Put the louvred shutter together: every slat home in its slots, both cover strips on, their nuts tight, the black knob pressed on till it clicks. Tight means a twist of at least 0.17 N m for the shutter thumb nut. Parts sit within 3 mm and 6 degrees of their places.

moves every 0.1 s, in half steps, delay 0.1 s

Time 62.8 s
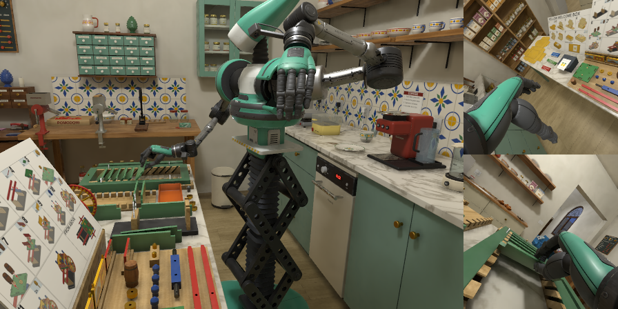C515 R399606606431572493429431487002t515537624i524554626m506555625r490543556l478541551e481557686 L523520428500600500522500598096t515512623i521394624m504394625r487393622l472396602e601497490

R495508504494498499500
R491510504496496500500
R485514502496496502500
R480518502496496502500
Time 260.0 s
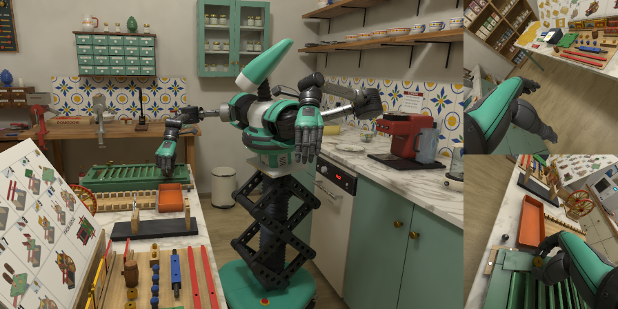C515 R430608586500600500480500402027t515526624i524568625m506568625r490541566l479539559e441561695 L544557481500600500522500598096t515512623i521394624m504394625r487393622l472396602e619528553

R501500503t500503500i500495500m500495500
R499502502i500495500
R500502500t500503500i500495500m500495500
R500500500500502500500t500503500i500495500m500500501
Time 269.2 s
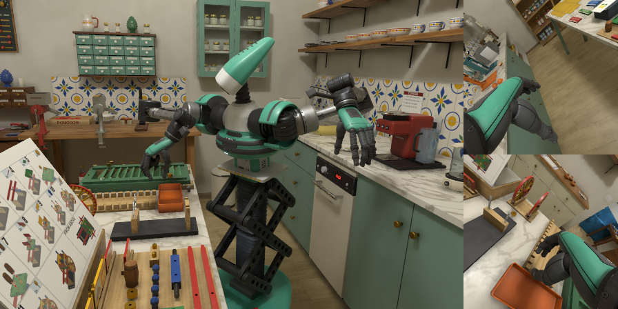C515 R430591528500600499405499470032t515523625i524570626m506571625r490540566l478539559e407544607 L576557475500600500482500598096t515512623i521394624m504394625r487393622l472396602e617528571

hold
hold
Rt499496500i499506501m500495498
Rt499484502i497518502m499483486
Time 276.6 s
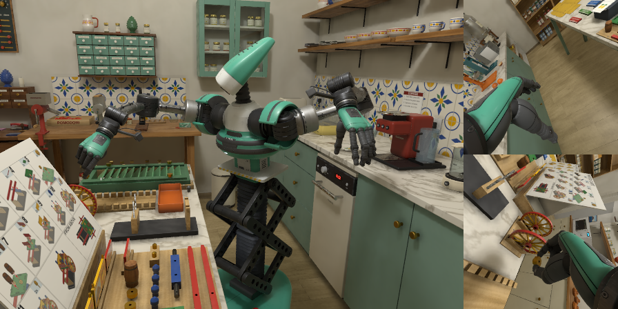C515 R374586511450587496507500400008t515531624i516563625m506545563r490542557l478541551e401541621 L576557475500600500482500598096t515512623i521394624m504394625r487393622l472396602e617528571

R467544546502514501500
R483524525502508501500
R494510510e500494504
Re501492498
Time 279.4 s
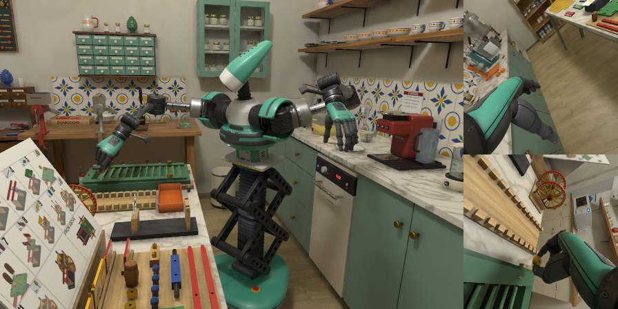C515 R367598566450586505490500401008t516531624i516563625m506545563r490543556l478542551e400545672 L579557515500600500482500598096t515512623i521394624m504394625r487393622l472396602e620528610

R474516538500512500500
R488508520500508500500
Rt503515495
hold
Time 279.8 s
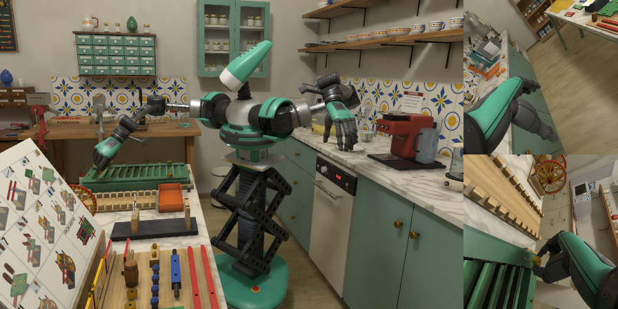C515 R361602575451586509481500402008t516531624i516563625m506545563r490543556l478542551e399546677 L579557515500600500482500598096t515512623i521394624m504394625r487393622l472396602e620528610

R500498500
hold
R500502500
R504506498501500505500
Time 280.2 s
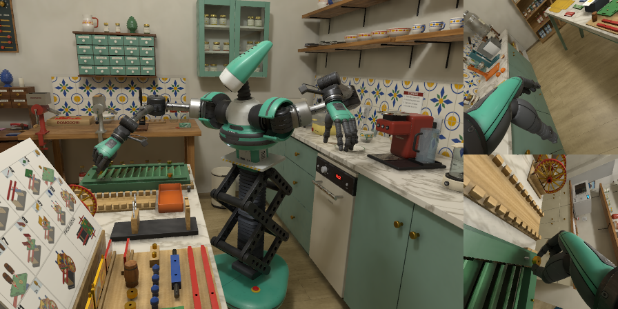C515 R361602575451586510480500402008t518531624i516563625m506545563r490543556l478542551e399546677 L579557515500600500482500598096t515512623i521394624m504394625r487393622l472396602e620528610

R508510495502500508500
R508510495500500507500
R504510498500500504500t500515496e501496498
R501510498
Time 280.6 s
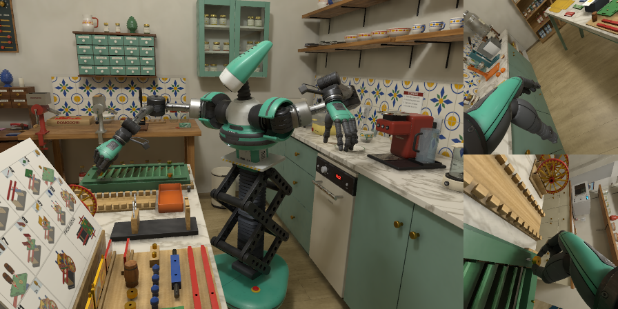C515 R362603574447584510480500402008t518531624i516563625m506545563r490543556l478542551e399547676 L579557515500600500482500598096t515512623i521394624m504394625r487393622l472396602e620528610

R501508498
R500512500
R499512502
R499510502
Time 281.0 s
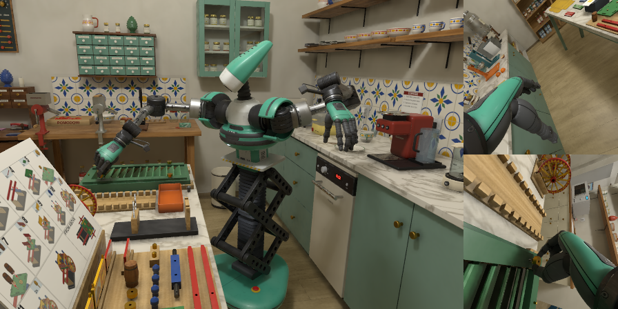C515 R362605574447584510481499402008t517531624i516563625m506545563r490543556l478542551e399547676 L579557515500600500482500598096t515512623i521394624m504394625r487393622l472396602e620528610

R499510502
R500510500
hold
R499504502
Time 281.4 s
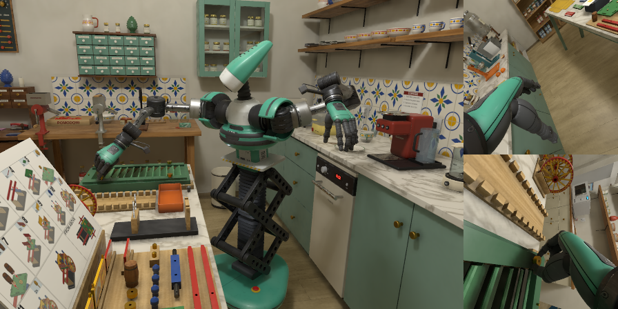C515 R362607574447584510481499402008t517532624i516563625m506545563r490543556l478542551e399548676 L579557515500600500482500598096t515512623i521394624m504394625r487393622l472396602e620528610

hold
hold
R497504501500516500500
R497504501500532500500
R497506498500542500500
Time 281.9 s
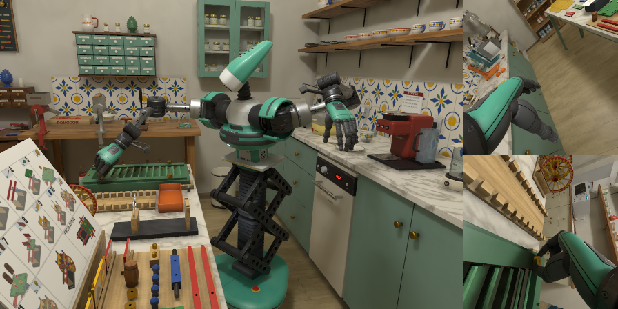C515 R362607574447584511478499403008t516532624i516564625m506545563r490543556l478542551e399548675 L579557515500600500482500598096t515512623i521394624m504394625r487393622l472396602e620528610

R497506498503542499500
R496504500503542499500
R496504500500542500500e514498450
R496504500500542500500
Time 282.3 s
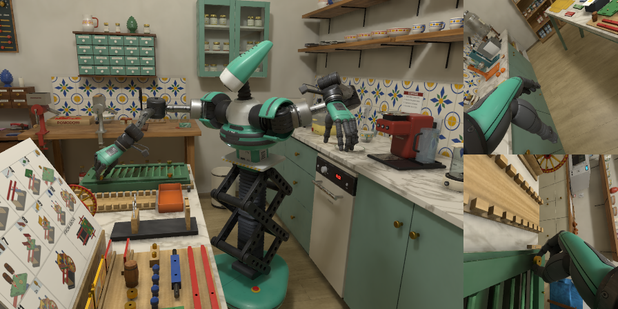C515 R362608574452584526452500412008t516532624i516564625m506545563r490543556l478542551e401549666 L579557515500600500482500598096t515512623i521394624m504394625r487393622l472396602e620528610

R496504500502540501500t501511497i501488497
R496504502502528501500t500504499i500496499
R496502502t500499500i500501500
hold
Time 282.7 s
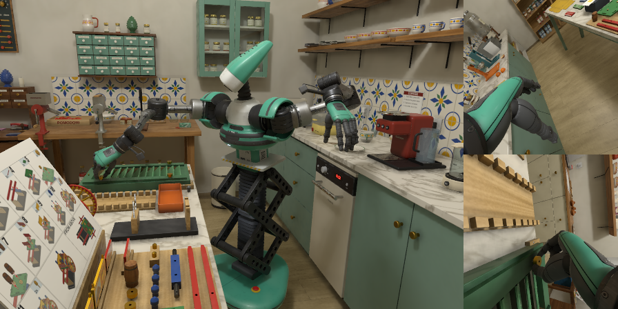C515 R362608573460584536432499426008t516532624i516564625m506545563r490543556l478542551e404549657 L579557515500600500482500598096t515512623i521394624m504394625r487393622l472396602e620528610

R497498505501500498500t500498500i500502500
R498486503499496495500t500498500i500502500
R501476503495490490500t500494500i500504500m500499502r500499502l500499501
R501476503492482483500i500505500m500499505r500497503
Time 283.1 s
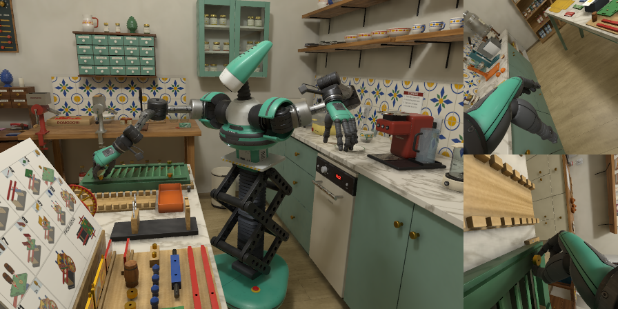C515 R362607574461584537431500428012t516529624i516567625m506545563r490543556l478542551e404549658 L579557515500600500482500598096t515512623i521394624m504394625r487393622l472396602e620528610

R500486504487476478500i499503500m500498507r500498506l501498505
R498490503487472476500m500499507r500499504l501499504
R495494504486472473500t499499500m500500506r500500503l501498504
R496492502486472473500r500500502l500500504
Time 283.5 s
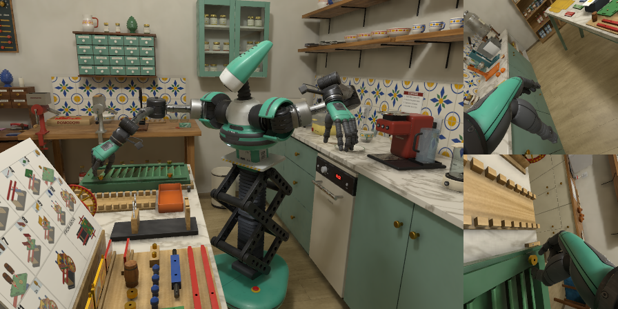C515 R362604574468591526443503418018t516524624i515571625m506543570r490540561l479540555e401548666 L579557515500600500482500598096t515512623i521394624m504394625r487393622l472396602e620528610

R498494503485472475500r500500502l500500504
R498492503485472475500m500500501r500500502
R495494504486474473500m500500501r500500502
R495494504488474474500r500500502e497510512
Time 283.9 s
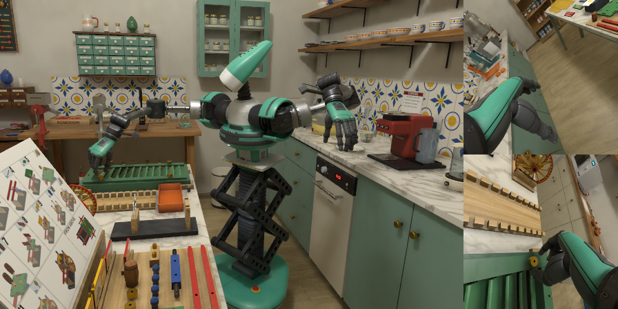C515 R362603574482598512461504408019t515524624i515571625m506543573r490540563l478539559e399550673 L579557515500600500482500598096t515512623i521394624m504394625r487393622l472396602e620528610

R496494502487474476500
R496494502488480481500r500500501
R496496502492486486500
R499496502495492492500
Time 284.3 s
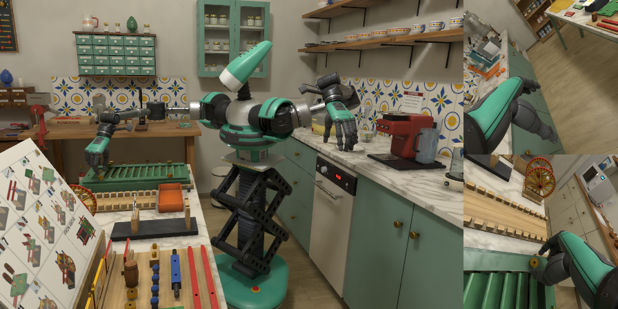C515 R362602574497600502477501403019t515524624i515571625m506543574r490540565l479539560e399553675 L579557515500600500482500598096t515512623i521394624m504394625r487393622l472396602e620529610

hold
hold
hold
Rt500499500i500501500m500500501
R500500500t500491502i501510502m499501512
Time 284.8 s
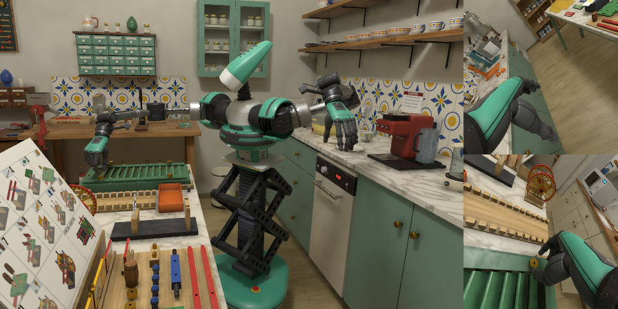C515 R361602574500600500481500402019t515524624i515571625m506543574r490540566l479539560e399554675 L579557515500600500482500598096t515512623i521394624m504394625r487393622l472396602e620529610

Rt500479502i502519502m498512533
Rt500470499i505529499m497541547
Rt501473497i507524497m500560538
Ri506516497m502545518
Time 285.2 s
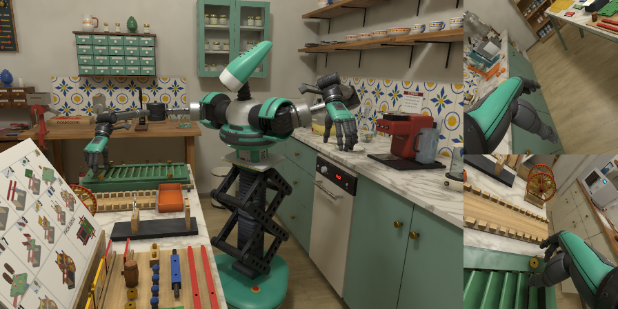C515 R361602574500600500480500402066t515500626i518595627m504566617r490540566l479539560e399554675 L579557515500600500482500598096t515512623i521394624m504394625r487393622l472396602e620529610

Rt500492498m503526502
Rm501510499
hold
Rt500509501i501496501m500494500
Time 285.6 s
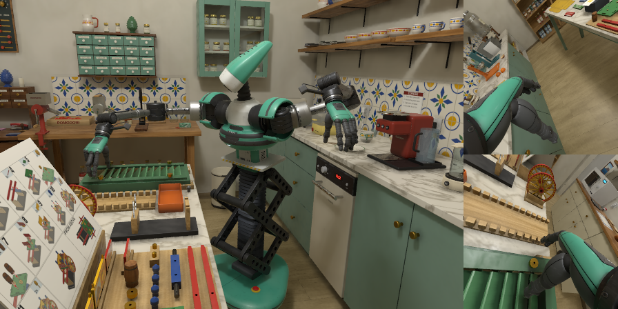C515 R361602574500600500480500402096t515488623i523606624m506605625r490540566l479539560e399554675 L579557515500600500482500598096t515512623i521394624m504394625r487393622l472396602e620529610

Rt500514501i500490501m500488500
Rt500516501i500488501m500488500
Rt500513500i500488500m500488500
Rt500513500i500489500m500488500
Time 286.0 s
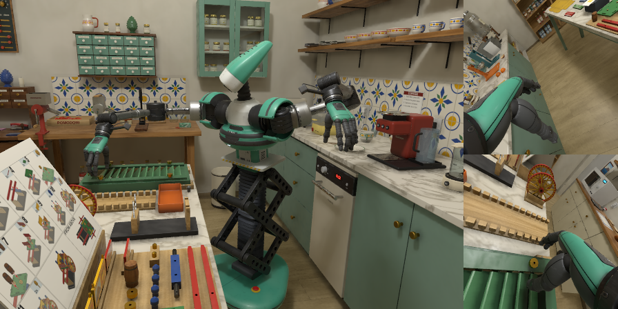C515 R361602574500600500480500402077t515503624i523595626m506593625r490540566l479539560e399554675 L579557515500600500482500598096t515512623i521394624m504394625r487393622l472396602e620529610

Rt500514500i500489500m500488500
Rt500514500i500488500m500488500
Rt500511500i500489500m500488500
Rt500509500i500488500m500488500
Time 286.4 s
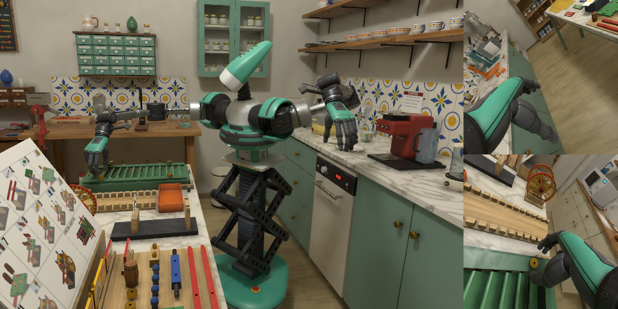C515 R361602574500600500480500402046t515519624i523580626m506578625r490540566l479539560e399554675 L579557515500600500482500598096t515512623i521394624m504394625r487393622l472396602e620529610

Rt500508500i500488500m500490500
Rt500502500i500495500m500495500
Rt500502500i500495500m500497500
Rt500501499m500498499
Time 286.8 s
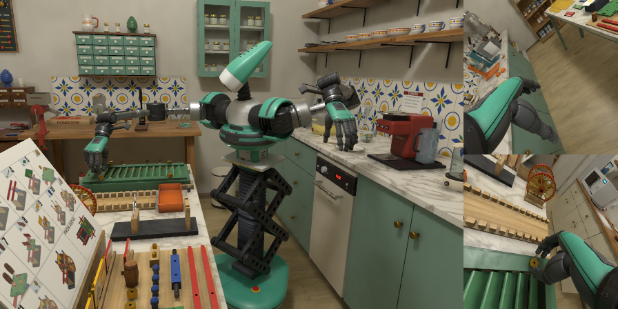C515 R361602574500600500480500402027t515526624i523569626m506567625r490540566l479539560e399554675 L579557515500600500482500598096t515512623i521394624m504394625r487393622l472396602e620529610

Rt500499500i500498500m500499500
Rt500502500i500498500m500498500
Rt501508499i500496499m500496499r500501499l500500498
R500502500t501510498r500500498
R500508500t500504499i500499499m500499499r500500499l500500499
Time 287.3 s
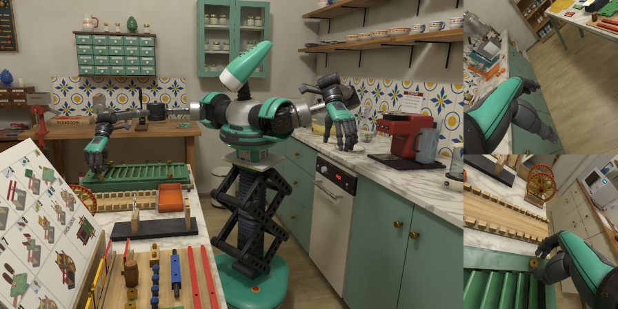C515 R361602574500600500480500402022t515528624i523565625m506565625r490540565l479539559e399554675 L579557515500600500482500598096t515512623i521394624m504394625r487393622l472396602e620529610

R501514498t499496501i500503501m500504501r500500501l501500501
R501518498t499492502i500505501m500505502
R500520500m500504501
R499520502l500500501
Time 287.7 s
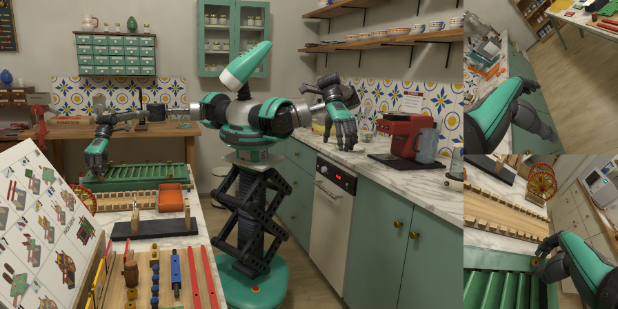C515 R362604574500600500481500402021t515530624i523566626m506566625r490540565l479539559e399555675 L579557515500600500482500598096t515512623i521394624m504394625r487393622l472396602e620529610

R499516502t500498500
R500508500
hold
hold
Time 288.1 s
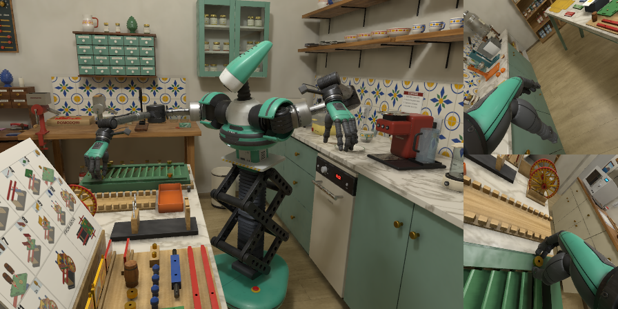C515 R361607574500600500480500402027t515526625i523568626m506568625r490540566l479539560e399556675 L579557515500600500482500598096t515512623i521394624m504394625r487393622l472396602e620529610

hold
R481500512
R462500519
R464500501
R487500476
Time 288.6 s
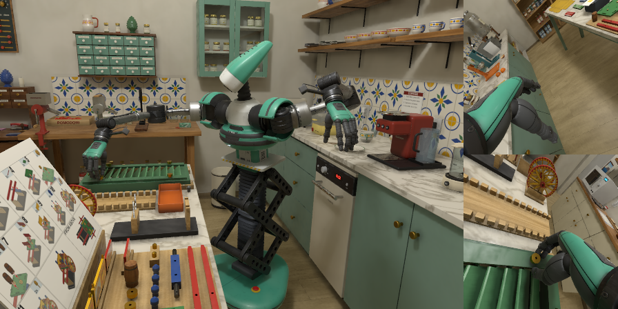C515 R358607576500600500481500402028t515526624i524570626m506568625r490540566l479539560e399557675 L579557515500600500482500598096t515512623i521394624m504394625r487393622l472396602e620529610

R536500464e504490482
R574500475
R570498505
R534498528500500500500t505505500
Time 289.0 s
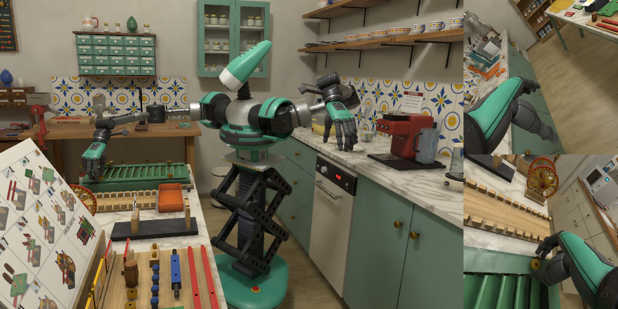C515 R360608572500600500480500402030t511523625i523568626m506568625r490540566l479539560e400556672 L578557515500600500482500598096t515512623i521394624m504394625r487393622l472396602e620528610

R468498537
R427500523t500501500
R428502498
R467502473
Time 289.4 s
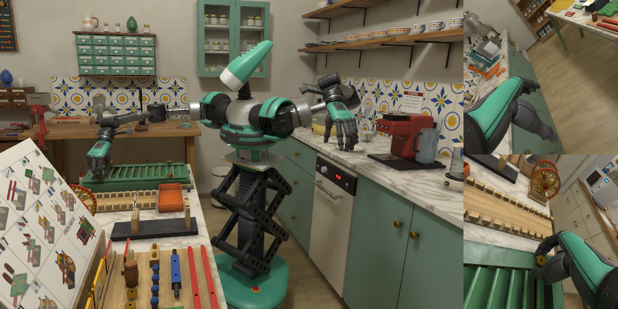C515 R361607576500600500481500402029t515526625i524570626m506570626r490540566l479539560e399556676 L579557515500600500482500598096t515512623i521394624m504394625r487393622l472396602e620528610

R531500465
R573498477e496488514
R569498507t502500500
R534498528t506504500
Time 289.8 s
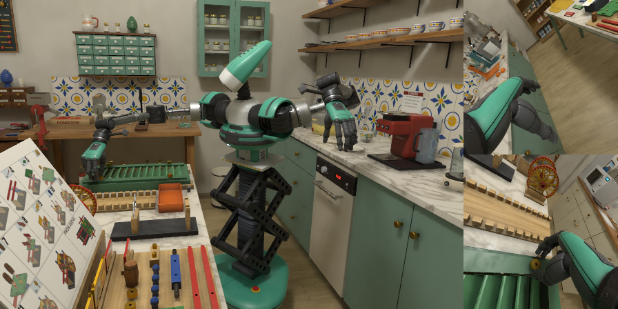C515 R362608572500600500480500402031t510522625i523568626m506568625r490540566l479539560e400556672 L578557515500600500482500598096t515512623i521394624m504394625r487393622l472396602e620528610

R468500537t502502500
R425500522t500501500
R428502496
R467502473
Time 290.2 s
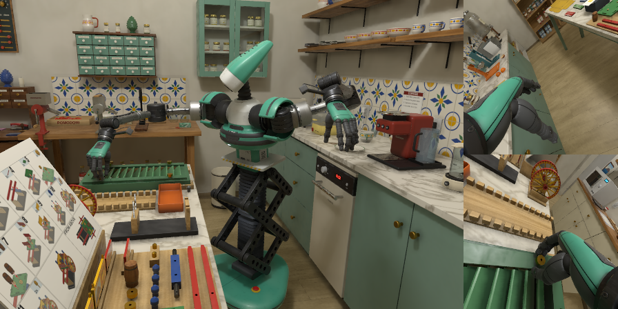C515 R361607576500600500481500402029t515526625i524570626m506570626r490540566l479539560e399556676 L579557515500600500482500598096t515512623i521394624m504394625r487393622l472396602e620528610

R532500466
R573498477
R569498507e491488541
R534498528t505504499
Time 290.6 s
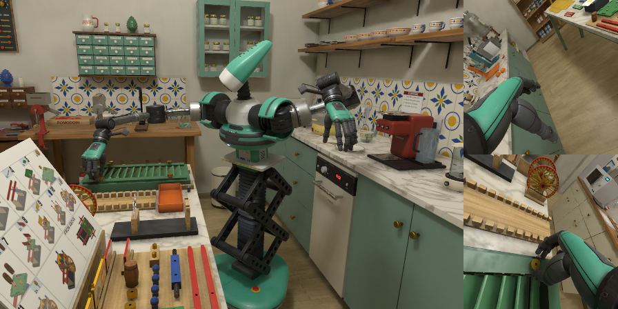C515 R362608572500600500480500402031t510522625i523568626m506568625r490540566l479539560e400556672 L578557515500600500482500598096t515512623i521394624m504394625r487393622l472396602e620528610

R468500537
R427500523
R427502497
R466502475m500497499
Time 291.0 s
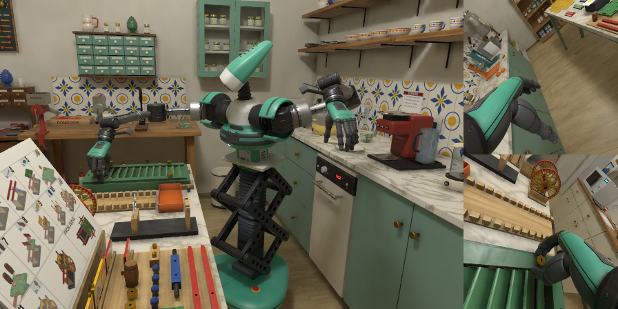C515 R361607576500600500481500402029t515526624i524570626m506570626r490540566l479539560e399556676 L579557515500600500482500598096t515512623i521394624m504394625r487393622l472396602e620528610

R531500465
R573498477e496488514
R570498505
R533498527
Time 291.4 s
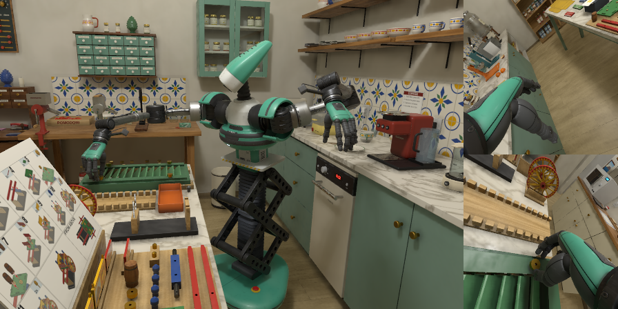C515 R362608572500600500480500402031t511522624i523568626m506568625r490540566l479539560e400556672 L578557515500600500482500598096t515512623i521394624m504394625r487393622l472396602e619529610

R466500536t501501500
R426500525
R428502498
R467502473
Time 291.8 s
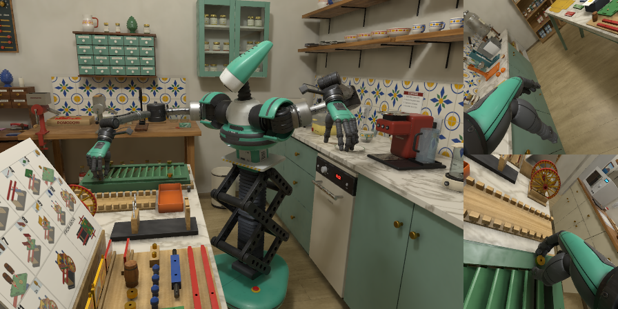C515 R363607576500600500481500402029t515526624i523568626m507571626r490540566l479539560e399556676 L579557515500600500482500598096t515512623i521394624m504394625r487393622l472396602e620529610

R531500465
R573498477e498488515
R569498507e492486540
R533496527t504504500
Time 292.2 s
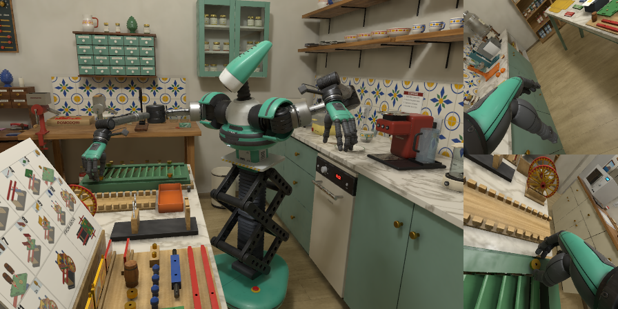C515 R362608572500600501480501402031t511522624i523568626m506568625r490540566l479539560e400556672 L578557515500600500482500598096t515512623i521394624m504394625r487393622l472396602e619529610

R468502537
R425500522
R428502496
R466502475
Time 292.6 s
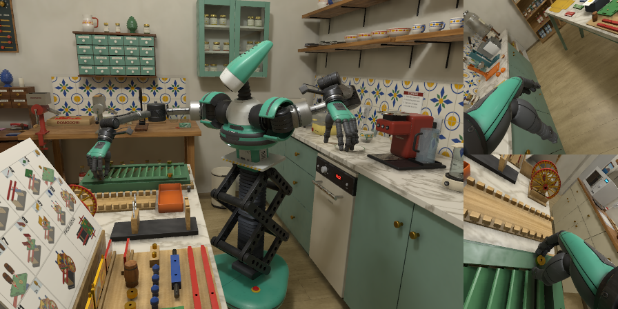C515 R363607576500600500481500402029t515526624i523568626m507571626r490540566l479539560e399555676 L579557515500600500482500598096t515512623i521394624m504394625r487393622l472396602e620528610

R531500465
R573498477
R570498505e491486541
R534498528
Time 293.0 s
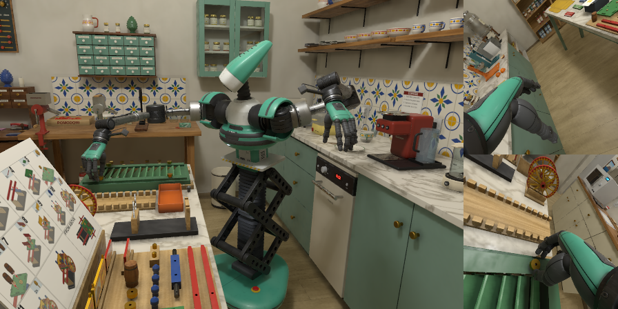C515 R362608572500600500480500402031t511522625i523568626m506568625r490540566l479539560e400556672 L578557515500600500482500598096t515512623i521394624m504394625r487393622l472396602e620528610

R468500537
R424498524
R427500497
R466502475
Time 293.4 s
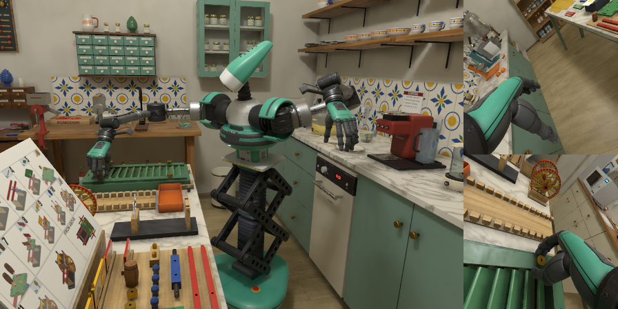C515 R361607576500600500481500402029t515526624i524570626m507570626r490540566l479539560e399555676 L579557515500600500482500598096t515512623i521394624m504394625r487393622l472396602e620529610

R531500465
R573498477
R570498505e492486540
R533498527
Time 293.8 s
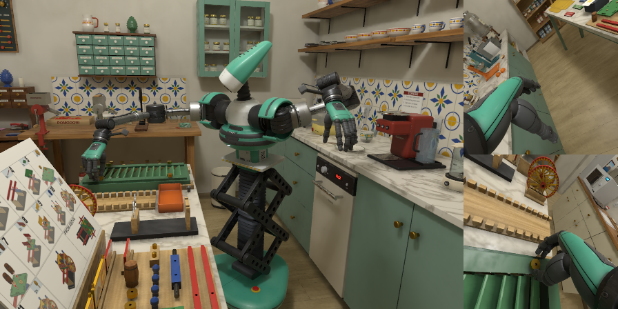C515 R362608572500600500480500402031t511522625i523568626m506568625r490540566l479539560e399556672 L578557515500600500482500598096t515512623i521394624m504394625r487393622l472396602e619529610

R466500536
R426500525
R429502497
R467504473
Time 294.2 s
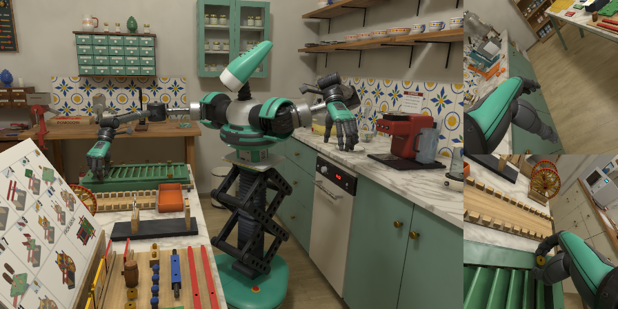C515 R361607576500600500481500402029t515526624i524569626m507570626r490540566l479539560e399555676 L579557515500600500482500598096t515512623i521394624m504394625r487393622l472396602e620529610

R531502465
R573498477
R569496507e492486540
R533498527
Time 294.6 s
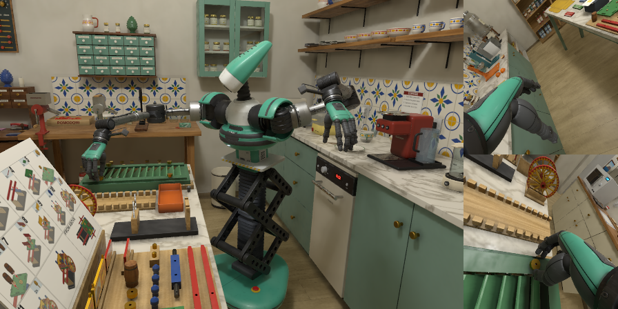C515 R362608572500600500480500402031t511522625i523568626m506568625r490540566l479539560e399555672 L578557515500600500482500598096t515512623i521394624m504394625r487393622l472396602e619529610

R466500536
R427502523
R428500498
R465502476
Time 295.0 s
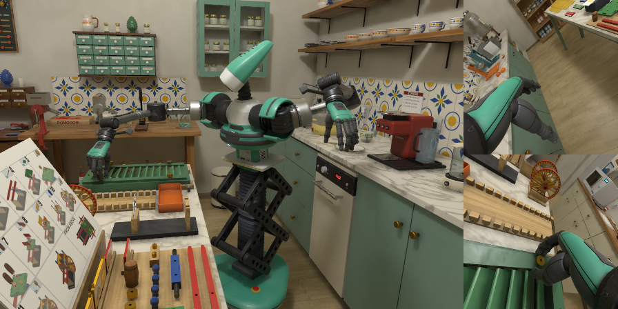C515 R361607576500600500481500402029t515526624i524569626m507570626r490540566l479539560e399555676 L579557515500600500482500598096t515512623i521394624m504394625r487393622l472396602e620528610

R511500478
R538498495
R534498509
hold
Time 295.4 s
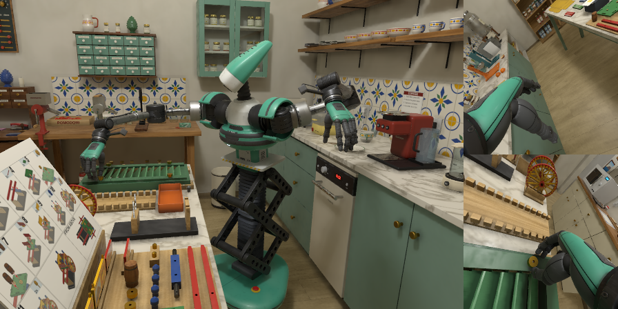C515 R359608573500600500480500402027t515526624i523568626m506568625r490540566l479539560e400556672 L579557515500600500482500598096t515512623i521394624m504394625r487393622l472396602e620528610

hold
hold
R501500498
R491500506
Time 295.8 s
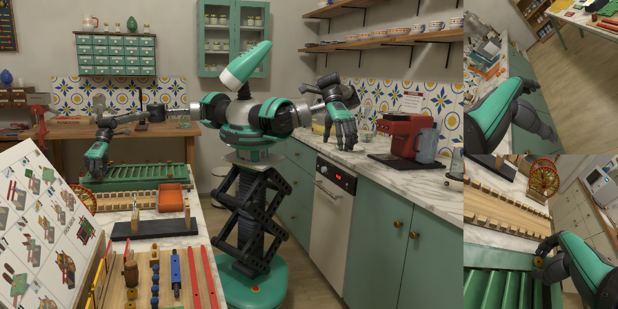C515 R361608574500600500480500402027t515526624i523568626m506568625r490540566l479539560e399555674 L579557515500600500482500598096t515512623i521394624m504394625r487393622l472396602e620528610

R470502522e500498504
R462504517
R470502488
R511502467
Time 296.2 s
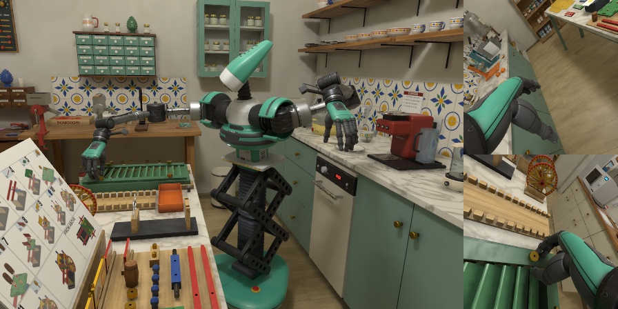C515 R357608577500600500480500402028t515526624i524569626m506568625r490540566l479539560e399555674 L579557515500600500482500598096t515512623i521394624m504394625r487393622l472396602e620528610

R559498465
R575498489
R557498518
R501498536
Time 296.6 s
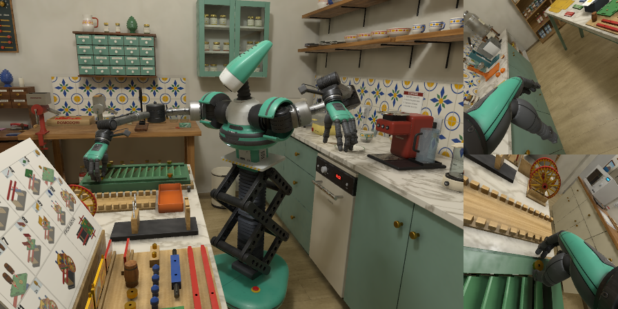C515 R362608572500600500480500402031t511522625i523568626m506568625r490540566l479539560e399555673 L578557515500600500482500598096t515512623i521394624m504394625r487393622l472396602e620528610

R442500533e499500506
R424500510
R442502483
R498502468i500496499
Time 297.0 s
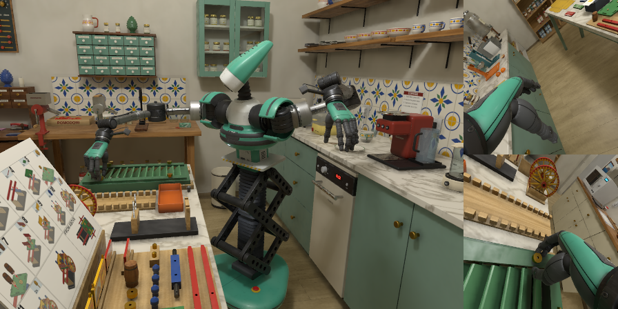C515 R358608576500600500481500402029t515526624i524571626m507569625r490540566l479539560e399555675 L579557515500600500482500598096t515512623i521394624m504394625r487393622l472396602e620528610

R556498469i500499500
R576496490
R557498518
R500500535e494494536
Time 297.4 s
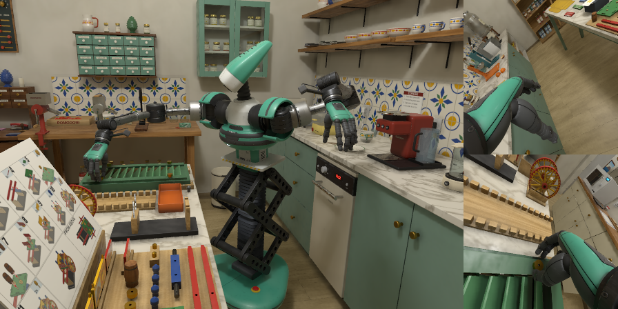C515 R362608572500600500480500402030t511522625i524568626m506568625r490540566l479539560e399555673 L578557515500600500482500598096t515512623i521394624m504394625r487393622l472396602e619528610

R441500532e500500507
R424500510e504504470
R444502485
R500500469
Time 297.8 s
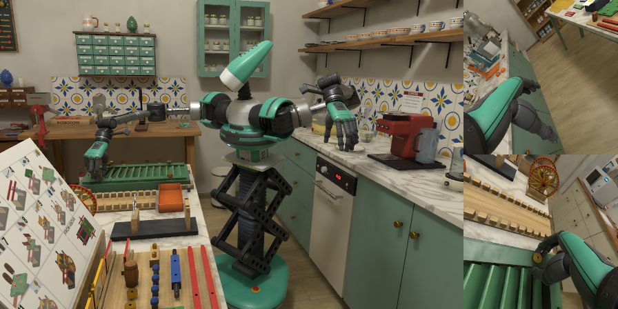C515 R358608576500600500481500402029t515526624i524571626m507569625r490540566l479539560e399555675 L579557515500600500482500598096t515512623i521394624m504394625r487393622l472396602e620528610

R559498468
R576498490
R557498518
R498498534
